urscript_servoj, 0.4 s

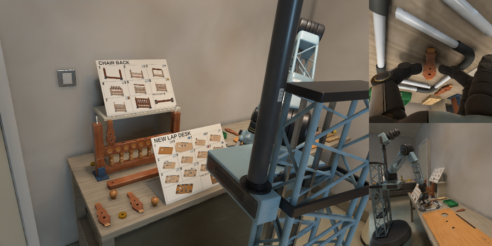R joints 49 48 20 124 6 7 -167, 551 -216 780, 20 19 -96, -59 81 4, 36, tips 0 -31 158, 30 121 160, 0 28 160, -30 123 159. Torso joints 534. Base. Camera -519 640 1469, 85 -38 -35, -39 -92 6
servoj([0.8600, 0.8373, 0.3539, 2.1678, 0.1003, 0.1141, -2.9175])
rq_move(195)
set_thumb([0.000, -0.031, 0.158])
set_index([0.030, 0.121, 0.160])
set_middle([0.000, 0.028, 0.160])
set_ring([-0.030, 0.123, 0.159])
set_torso([0.534])
set_base([0.000, 0.000, 0.0000])

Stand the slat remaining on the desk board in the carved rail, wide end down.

servoj([0.9323, 0.8551, 0.4103, 2.1740, 0.0428, 0.1042, -2.8981])
rq_move(194)
set_thumb([0.000, -0.032, 0.158])
set_index([0.030, 0.126, 0.156])
set_middle([0.000, 0.029, 0.159])
set_ring([-0.030, 0.126, 0.156])
set_base([0.000, 0.000, -0.0002])
